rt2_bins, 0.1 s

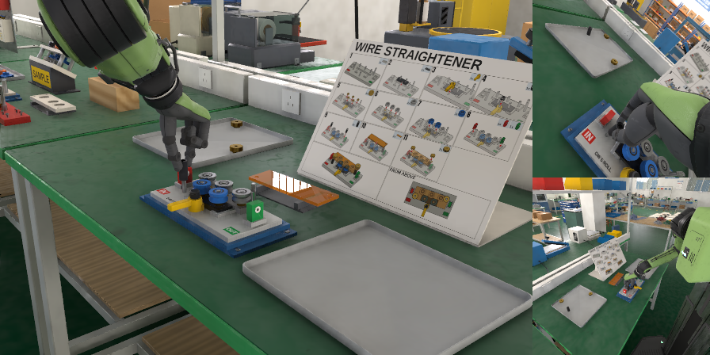R 276 -319 81, -2 0 -100, 94 -34 -2, 4, tips 15 33 124, 16 58 125, 7 45 63, -10 43 56. Base. Camera -648 -693 423, 91 22 -35, 24 -97 1

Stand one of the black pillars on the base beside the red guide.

0 128 128 126 128 128 128 255 128 128 128 128 128 128 128 128 128 128 128 128 128 128 128
